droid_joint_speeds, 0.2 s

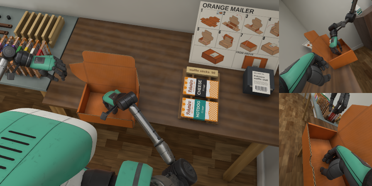R joints 37 26 -47 103 42 -66 -3, 478 -5 777, -1 1 -100, 61 79 0, 18, tips 15 29 124, 21 62 125, 4 64 125, -13 64 122, -28 66 110. L joints 40 43 -18 80 103 -83 -68, 526 231 888, 3 -37 -93, -20 91 -37, 19, tips 15 -30 125, 21 -63 125, 4 -64 126, -12 -64 121, -27 -67 109. Torso joints 230. Base. Camera -77 -252 1890, 51 11 -85, 20 -98 -1

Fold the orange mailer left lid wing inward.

[0.00, -0.01, -0.01, -0.06, 0.00, 0.04, -0.03, 0.80, 0.000, 0.000, 0.000, 0.000, 0.000, 0.000, 0.000, 0.000, 0.000, 0.000, 0.000, 0.000, 0.000, 0.000, 0.000, 0.76, -0.47, -0.25, -1.24, -0.06, -0.32, -0.20, 0.80, 0.000, 0.000, 0.000, 0.000, 0.000, 0.000, 0.000, 0.000, 0.000, 0.000, 0.000, 0.000, 0.000, 0.000, 0.000, -0.001, 0.000, 0.000, 0.00]
